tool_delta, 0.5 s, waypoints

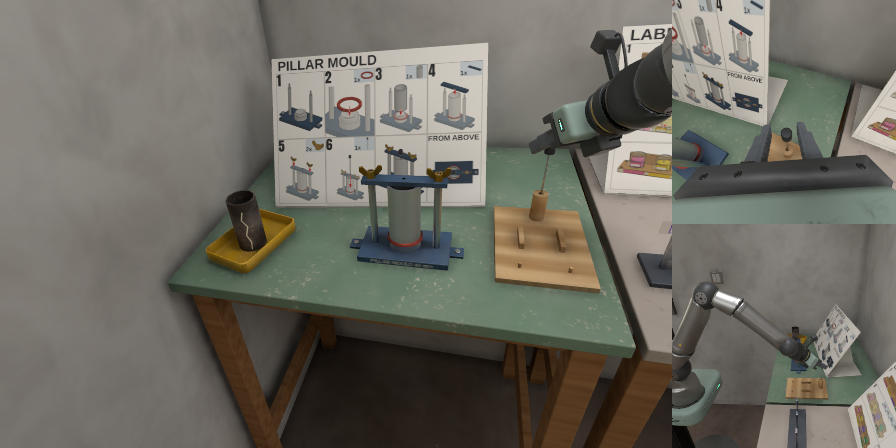R 307 308 615, -18 65 74, 97 1 23, 36. Camera 460, -6 57 82, 99 11 0

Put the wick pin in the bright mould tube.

R500500500500500500464
